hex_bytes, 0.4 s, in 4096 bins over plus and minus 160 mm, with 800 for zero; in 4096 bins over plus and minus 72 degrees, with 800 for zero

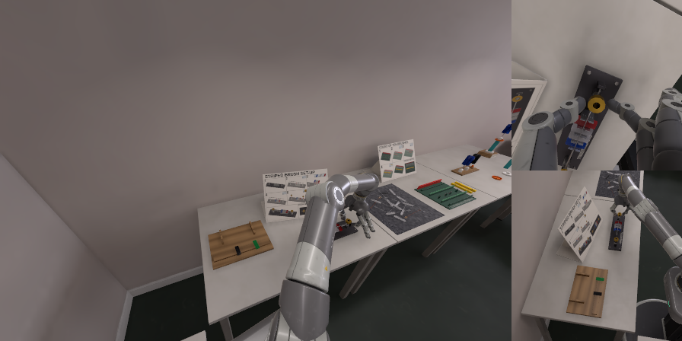R 537 777 665, 0 100 0, 63 0 -78, 37, tips 0 -31 176, 30 114 166, 0 29 178, -30 115 165. Camera 850, 0 55 84, 100 0 0

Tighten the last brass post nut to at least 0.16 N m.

8087FB7F77F88082D8BFE8008008008008157F48008118018008337DB
